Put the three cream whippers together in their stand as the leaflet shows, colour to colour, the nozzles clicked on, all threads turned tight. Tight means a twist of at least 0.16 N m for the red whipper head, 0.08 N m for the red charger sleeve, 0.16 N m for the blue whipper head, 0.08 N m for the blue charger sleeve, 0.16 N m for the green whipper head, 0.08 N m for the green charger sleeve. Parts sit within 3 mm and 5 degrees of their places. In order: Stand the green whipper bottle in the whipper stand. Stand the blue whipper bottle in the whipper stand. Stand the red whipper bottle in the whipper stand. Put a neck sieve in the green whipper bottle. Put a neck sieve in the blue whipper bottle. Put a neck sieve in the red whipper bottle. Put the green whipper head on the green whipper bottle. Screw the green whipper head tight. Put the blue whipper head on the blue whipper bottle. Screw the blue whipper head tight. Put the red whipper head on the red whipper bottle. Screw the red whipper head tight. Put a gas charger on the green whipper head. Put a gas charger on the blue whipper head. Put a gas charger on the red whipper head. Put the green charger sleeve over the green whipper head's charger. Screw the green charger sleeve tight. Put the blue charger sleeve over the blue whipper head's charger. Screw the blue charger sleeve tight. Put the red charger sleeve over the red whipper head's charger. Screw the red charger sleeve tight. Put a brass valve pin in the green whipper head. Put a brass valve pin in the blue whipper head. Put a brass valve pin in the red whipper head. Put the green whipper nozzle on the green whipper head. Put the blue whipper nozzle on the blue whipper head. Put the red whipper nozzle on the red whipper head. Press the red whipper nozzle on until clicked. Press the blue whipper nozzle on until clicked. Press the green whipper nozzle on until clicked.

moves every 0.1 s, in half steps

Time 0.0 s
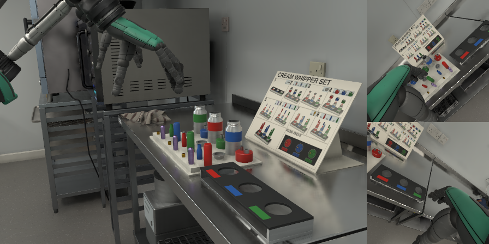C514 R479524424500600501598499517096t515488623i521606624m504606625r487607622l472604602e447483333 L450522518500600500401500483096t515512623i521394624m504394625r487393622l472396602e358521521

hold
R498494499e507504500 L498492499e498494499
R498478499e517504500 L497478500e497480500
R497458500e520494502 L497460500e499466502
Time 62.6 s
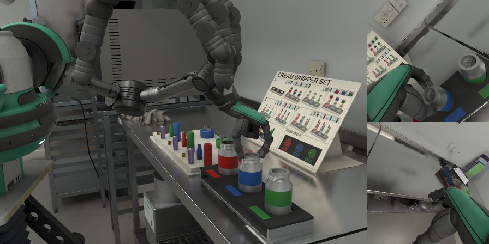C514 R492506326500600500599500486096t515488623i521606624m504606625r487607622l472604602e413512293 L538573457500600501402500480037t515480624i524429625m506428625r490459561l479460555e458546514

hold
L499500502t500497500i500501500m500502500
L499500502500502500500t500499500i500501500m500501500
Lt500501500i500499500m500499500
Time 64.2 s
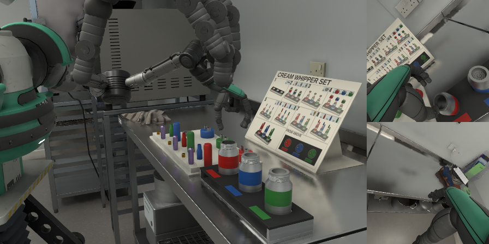C514 R492505326500600500599500486096t515488623i521606624m504606625r487607622l472604602e413512293 L530562489500600500403500474053t515487624i524420625m507419626r490459565l479461559e442539534

L469514613500494500500
L468514615500494500500
L470514616500492500500
L470514616500492500500
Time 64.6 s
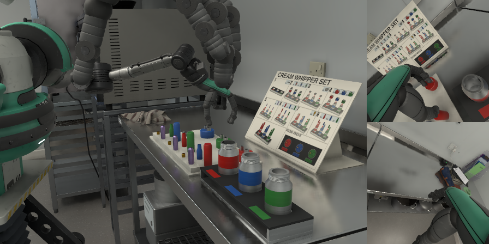C514 R492506326500600500599500486096t515488623i521606624m504606625r487607622l472604602e413512293 L523565512500600500405500470053t515487624i524420625m507419626r490460566l479461560e425532544

L470514616500492500500
L470514616502494501500
L471514614500494500500
L471512614500494500500
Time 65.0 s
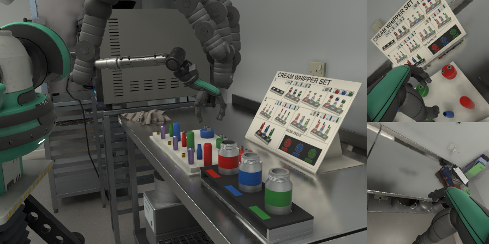C514 R492505326500600500599500486096t515488623i521606624m504606625r487607622l472604602e413512293 L517569535500600500406500466053t515487624i524420625m507419626r490460566l479461560e412521549

L468512615500492500500
L468514615500492500500
L470514616500494500500
L470514616500494500500
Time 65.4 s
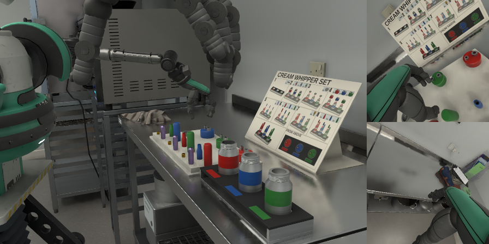C514 R492505326500600500599500486096t515488623i521606624m504606625r487607622l472604602e413512293 L511571559500600499408500461053t515487624i524420625m507419626r490460566l479461560e404510550

L470514616500494500500
L468514615500492500500
L471516614500492500500
L470522611502492501500
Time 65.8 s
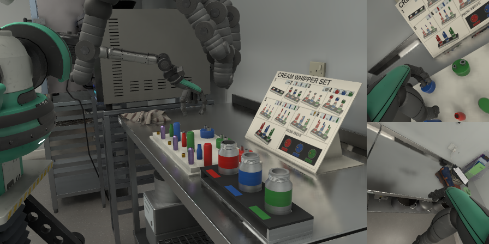C514 R492505326500600500599500486096t515488623i521606624m504606625r487607622l472604602e413512293 L505574582500600499410500456053t515487624i524420625m507419626r490460566l479461560e403508550

L472532608502492501500
L473548597
L479560580500496500500
L488564550
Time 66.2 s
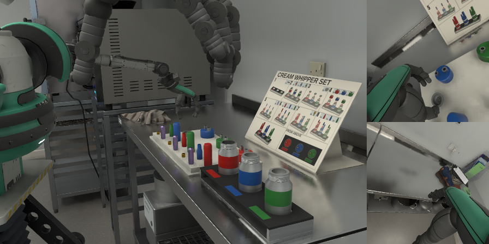C514 R492505326500600500599500486096t515488623i521606624m504606625r487607622l472604602e413512293 L500583602500600499412499453053t515487624i524420625m507419626r490460566l479461560e407516550

L495554522
L499532506
hold
hold
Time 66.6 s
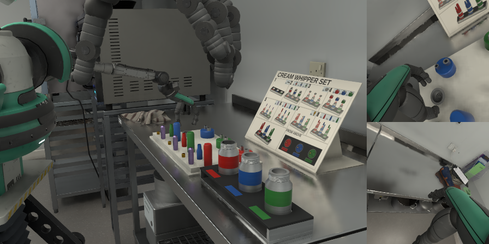C514 R492505326500600500599500486096t515488623i521606624m504606625r487607622l472604602e413512293 L499591605500600500412499452053t515487624i524420625m507419626r490460566l479461560e409521550

hold
hold
L501514498
L502526497503498499500
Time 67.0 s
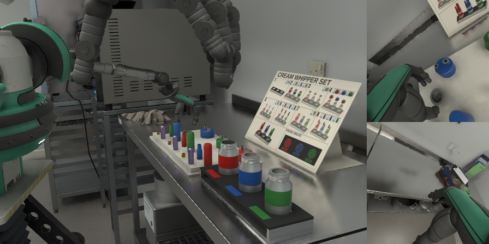C514 R492505326500600500599500486096t515488623i521606624m504606625r487607622l472604602e413512293 L499592605500600500412500452053t515487624i524420625m507419626r490460566l479461560e409521550

L502532497
L501530498
L499528502
L499526502
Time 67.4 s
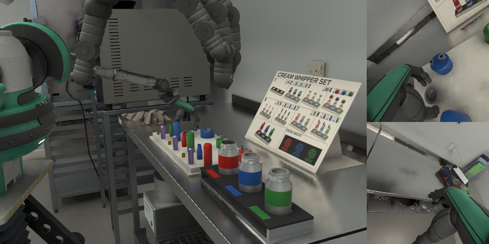C514 R492505326500600500599500486096t515488623i521606624m504606625r487607622l472604602e413512293 L499598605500600501412500452053t515487624i524420625m507419626r490460566l479461560e410524549

L500516500
hold
hold
Lt500497500i500503500m500504499
L500498500500502500500t500495500i500505500m500506499
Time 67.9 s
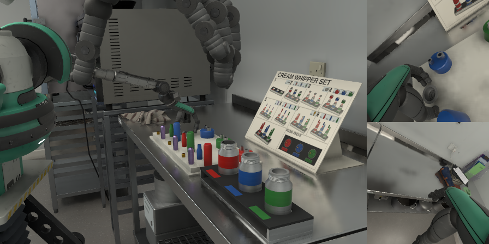C514 R492505326500600500599500486096t515488623i521606624m504606625r487607622l472604602e413512293 L499599604500600501412500452052t515487624i524420625m507420626r490460566l479461560e411525549

hold
L500500500500500500500t500496500i500505500m500505500
Lt500496500i500504500m500504500
Lt500496500i500504500m500504500
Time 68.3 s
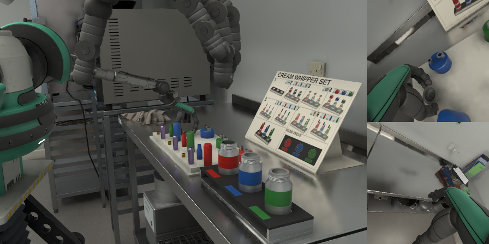C514 R492505326500600500599500486096t515488623i521606624m504606625r487607622l472604602e413512293 L499599604500600501412500452040t515481624i524426625m507426625r490460566l479461560e411525549

Lt500496500
Lt500498500i499500500m500501500l500500499
Lt500497499r500500498l500500498
Lt500495499i500502500m500503499r500500497l501500497
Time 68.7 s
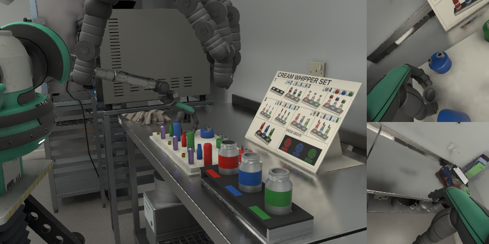C514 R492505326500600500599500486096t515488623i521606624m504606625r487607622l472604602e413512293 L499599604500600501412500452038t516480624i523427625m507427625r490460565l478461558e411525549

Lr500500497
L500494500r500500497l500499498
L501470498r500499498l500499498
L501440494
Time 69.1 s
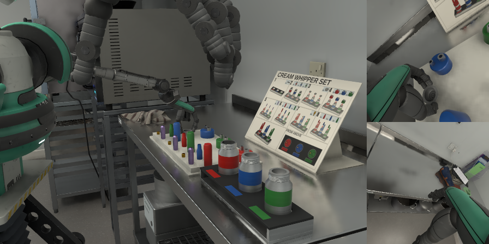C514 R492505326500600500599500486096t515488623i521606624m504606625r487607622l472604602e413512293 L499596604500600501412500452037t515480624i524428625m507427625r490460562l479460556e410524549

L505414475
L511404451
L517414425499502502500
L522432407497504501500
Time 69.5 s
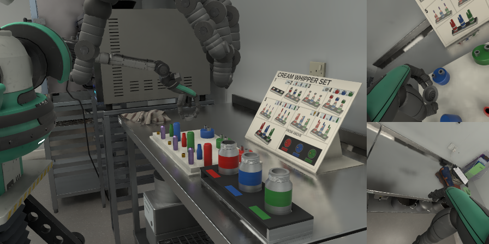C514 R492505326500600500599500486096t515488623i521606624m504606625r487607622l472604602e413512293 L502579593500600501412500453037t515480624i524428625m507427625r490459561l479460555e405512550

L525454393498506499500e478470499
L528466388498506499500e485484498
L528474383
L528478383499504502500
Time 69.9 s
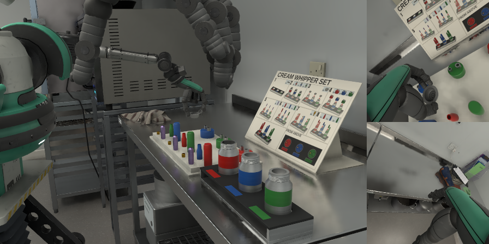C514 R492505326500600500599500486096t515488623i521606624m504606625r487607622l472604602e413512293 L507572571500600500410500455037t515480624i524428625m507427625r490459561l479460555e402508550

L528480383499506502500
L528478383
L528478383498504499500
L528480383498504499500
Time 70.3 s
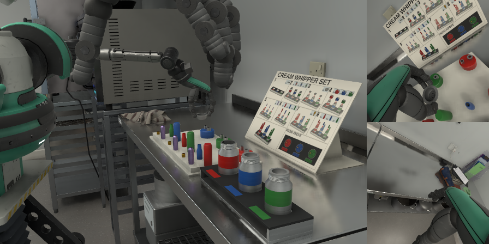C514 R492505326500600500599500486096t515488623i521606624m504606625r487607622l472604602e413512293 L513568547500600500409500458037t515480624i524428625m507427625r490459561l479460555e405512550

L528480383500506500500
L527480382499506502500
L528480383
L528480383499504502500
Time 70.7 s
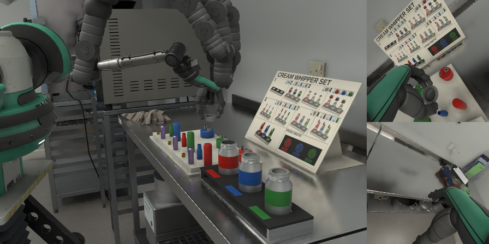C514 R492505326500600500599500486096t515488623i521606624m504606625r487607622l472604602e413512293 L519564523500600500408499461037t515480624i524428625m507427625r490459561l479460555e416525548

L529480383500506500500
L526480384500506500500e580546462
L526484384500506500500e582538456
L527490387500506500500e583532450
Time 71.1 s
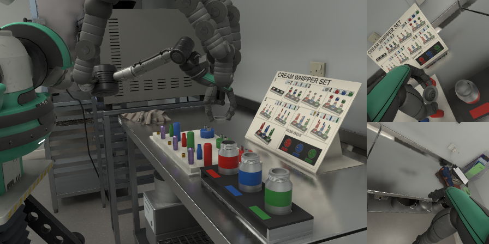C514 R492505326500600500599500486096t515488623i521606624m504606625r487607622l472604602e413512293 L524560500500600500406500465037t515480624i524428625m507427625r490459561l479460555e432535541

L523506401
L519520421498502499500
L511534451
L504542480
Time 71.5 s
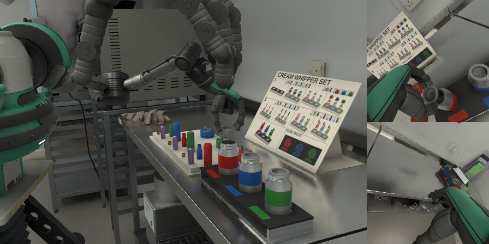C514 R492506326500600500599500486096t515488623i521606624m504606625r487607622l472604602e413512293 L527565486500600500406500467037t515480624i524428625m507427625r490459561l479460555e443541533

L499530497
L499514502
L500502500
hold
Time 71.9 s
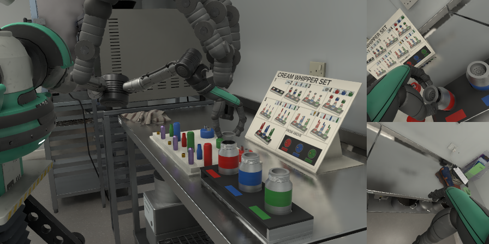C514 R492505326500600500599500486096t515488623i521606624m504606625r487607622l472604602e413512293 L527568486500600499406500467037t515480624i524428625m507427625r490459561l479460555e442542533

hold
L500502500
L502506501
L502510501502500501500
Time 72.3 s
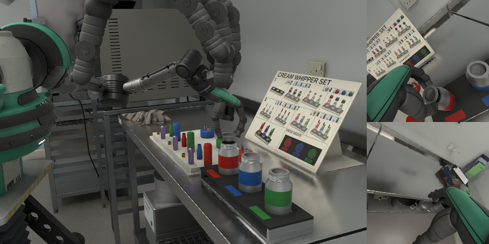C514 R492505326500600500599500486096t515488623i521606624m504606625r487607622l472604602e413512293 L528568486500600500406500467037t515480624i524428625m507427625r490459561l479460555e442542532

L502510501
L500512500
L500512500
L500512500
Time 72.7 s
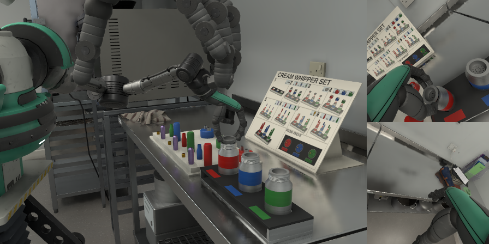C514 R492506326500600500599500486096t515488623i521606624m504606625r487607622l472604602e413512293 L528571486500600500406500467037t515480624i524428625m507427625r490459561l479460555e442543532

L500512500
L500512500
L500512500
L500512500
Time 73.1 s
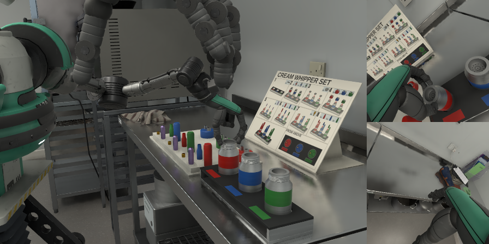C514 R492505326500600500599500486096t515488623i521606624m504606625r487607622l472604602e413512293 L528573486500600500406500467037t515480624i524428625m507427625r490459561l479460555e441544532

L498510499
L500500500
L500498500
hold
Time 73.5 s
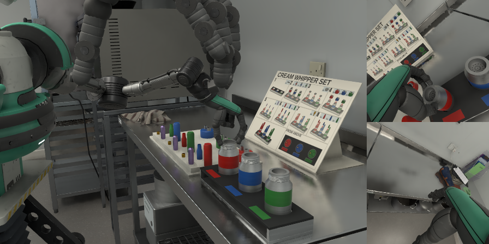C514 R492506326500600500599500486096t515488623i521606624m504606625r487607622l472604602e413512293 L528573486500600500406500467037t515480624i524428625m507427625r490459561l479460555e441544532

hold
hold
hold
Lt500497500m500502500r500500499
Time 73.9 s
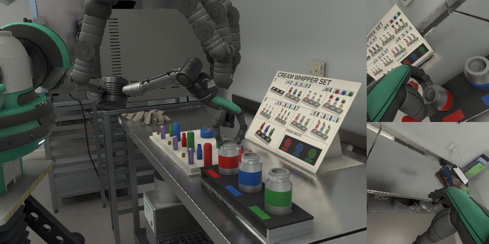C514 R492505326500600500599500486096t515488623i521606624m504606625r487607622l472604602e413512293 L528573486500600500406500467037t515480624i524428625m507427625r490459561l479460555e441544532

Lt500499500i500501500m500501500
Lt500501500i500499500m500499500r500500501
Lt500501500r500500501
Lt500502500i500498500m500498500
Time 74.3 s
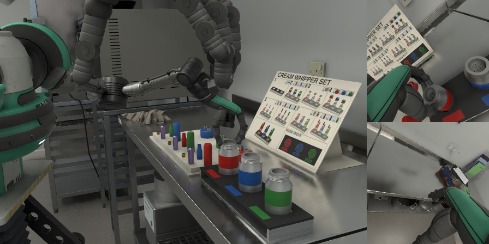C514 R492505326500600500599500486096t515488623i521606624m504606625r487607622l472604602e413512293 L528573485500600500406500467040t515481624i524427625m507426625r491459562l479460555e441544532

L499496502t500503500i500497500m500497500
L499476506t500505500i500494500m500495500l500500501
L500454516500498500500t500510500i500489500m500490500r500500502l500500502
L504458550500490500500t500510500i500489500m500490500
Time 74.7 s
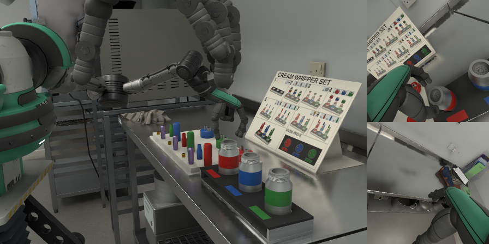C514 R492505326500600500599500486096t515488623i521606624m504606625r487607622l472604602e413512293 L528568488500600500406500466055t515488624i524419625m507418625r491459563l479460556e441543533

L505480585500482500500m500492500l500500502
L506502609500478500500r500500502
L506514613500478500500l500500501
L507520611500478500500r499500502l500500501
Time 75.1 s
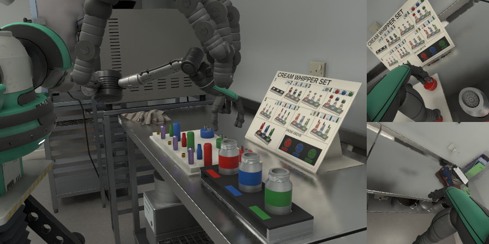C514 R492505326500600500599500486096t515488623i521606624m504606625r487607622l472604602e413512293 L529568509499600500412500452065t515494624i524413625m507413625r491460565l478460558e436539538

L507522611500478500500
L508522610500478500500r500500501l500501501e473482519
L507520611500478500500
L507520611501478498500
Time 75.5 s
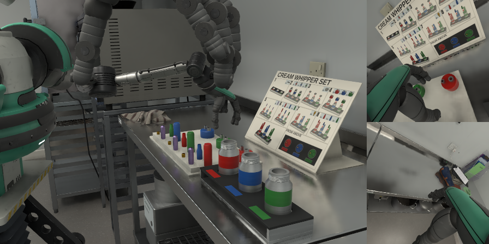C514 R492506326500600500599500486096t515488623i521606624m504606625r487607622l472604602e413512293 L531573531499600500420499439066t515494624i524413625m507413625r490460566l478461559e430536541

L507522611501478498500
L508520610501480498500
L508522610500480500500
L505534601500480500500
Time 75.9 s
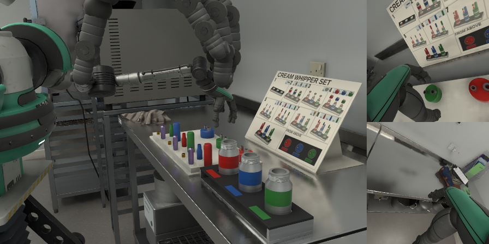C514 R492505326500600500599500486096t515488623i521606624m504606625r487607622l472604602e413512293 L532578553499600499430499429066t515494624i524413625m507413625r490460566l478461559e429536542

L504546587502480501500
L504550555503488499500
L502546524
L500530504
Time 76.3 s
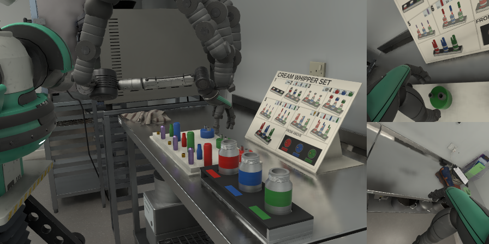C514 R492505326500600500599500486096t515488623i521606624m504606625r487607622l472604602e413512293 L533587564499600500435500424066t515494624i524413625m507413625r490460566l478461559e431538540

hold
L501500498
hold
hold
L501514498
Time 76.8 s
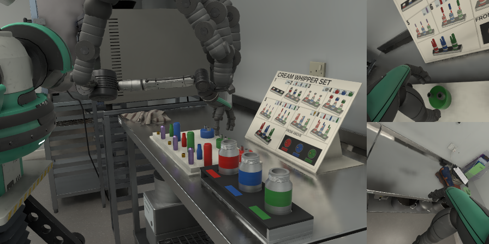C514 R492505326500600500599500486096t515488623i521606624m504606625r487607622l472604602e413512293 L533587563500600500435500424066t515494624i524413625m507413625r490460566l478461559e431539540

L501530498
L501542498
L500540500
L500538500
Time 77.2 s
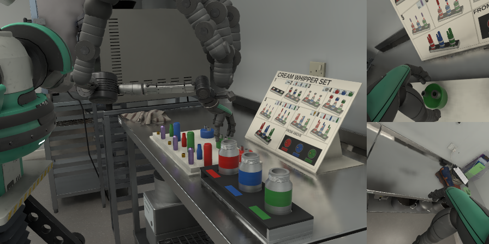C514 R492505326500600500599500486096t515488623i521606624m504606625r487607622l472604602e413512293 L533594563500600500435500424066t515494624i524413625m507413625r490460566l478461559e431541539

L500532500
L500518500
hold
hold
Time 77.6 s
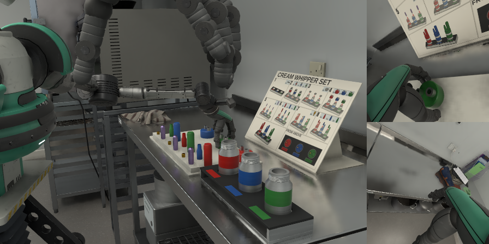C514 R492505326500600500599500486096t515488623i521606624m504606625r487607622l472604602e413512293 L533599563500600500435500424066t515494624i524413625m507413625r490460566l478461559e432543538

hold
Lt500495500i499505500m500505500
hold
Lt500495500i500505500m500505500
Lt500495500i500505500m500505500
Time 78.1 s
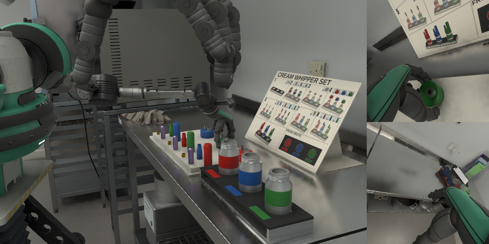C514 R492505326500600500599500486096t515488623i521606624m504606625r487607622l472604602e413512293 L533599563500600500435500424056t515489624i524418625m507418625r490460566l478461559e432543538

Lt500496500i500505500m500505500
Lt500501500i500505500m500501500
Lt500490499m499504499r500500499
Lt501478497i499508499m499508498r500500497l501500497
Lt502469494i499512498m499513497
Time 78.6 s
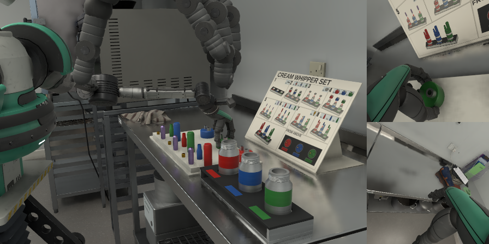C514 R492505326500600500599500486096t515488623i521606624m504606625r487607622l472604602e413512293 L533599563500600500435500424051t515487624i524421626m506420625r490460565l478461559e432543538

L500494500i499513498m500513497r500500497
L501472498t502470493i499516497m500516496r500500497l501499498
L500444496l501499498e499476511
L501414487r500500497l500499498
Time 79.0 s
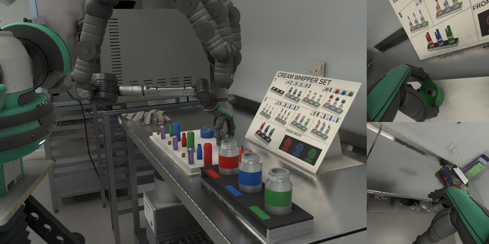C514 R492505326500600500599500486096t515488623i521606624m504606625r487607622l472604602e413512293 L533594563500600500435500424050t515486624i524421625m506420625r490460561l479460555e431541539

L502396471r500500497l500500498
L506398448498498499500
L509412427498496499500r499499497l500500498
L510436407499494502500
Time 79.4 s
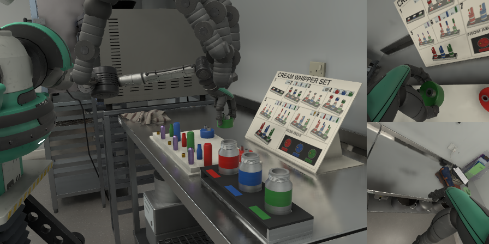C514 R492505326500600500599500486096t515488623i521606624m504606625r487607622l472604602e413512293 L534575554501600500436500423050t515486624i524422625m506420625r490460558l479460553e433536540

L512452397499492502500
L514470389500492500500r500499499l500499499
L513480386500492500500
L514486384500492500500e550510464
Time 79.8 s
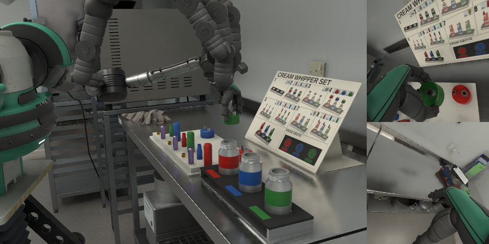C514 R492506326500600500599500486096t515488623i521606624m504606625r487607622l472604602e413512293 L537568532501600500440500420050t515486624i524422625m506420625r490458557l478459552e441539535

L514486384500494500500r500499499l500499499
L512486383499494502500
L511486385499494502500
L511486385500494500500
